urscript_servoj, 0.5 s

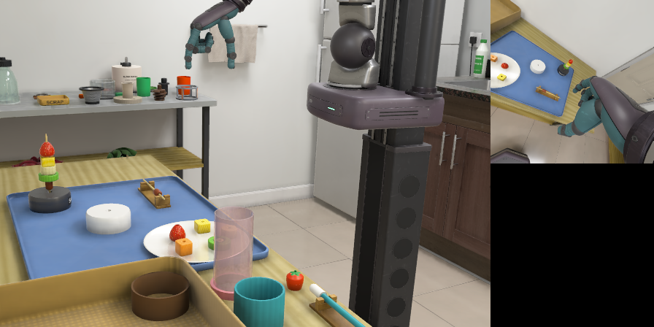R joints -16 1 0 119 -21 25 32, 473 105 298, 0 1 -100, 100 0 0, 56, tips 15 -2 124, 15 95 125, 6 43 74, -10 40 66, -22 39 60. Torso joints 755. Camera 818 1317 420, -33 -91 -27, -94 33 3
servoj([-0.2855, 0.0215, -0.0083, 2.0714, -0.3597, 0.4442, 0.5579])
rq_move(106)
set_thumb([0.015, -0.002, 0.124])
set_index([0.015, 0.095, 0.125])
set_middle([0.006, 0.043, 0.074])
set_ring([-0.010, 0.040, 0.066])
set_little([-0.022, 0.039, 0.060])
set_torso([0.755])

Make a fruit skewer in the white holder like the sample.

servoj([0.1432, 0.3118, 0.3313, 2.0548, 0.2352, 0.1399, -0.0445])
rq_move(196)
set_thumb([0.015, 0.021, 0.124])
set_index([0.015, 0.071, 0.125])
set_little([-0.021, 0.039, 0.060])
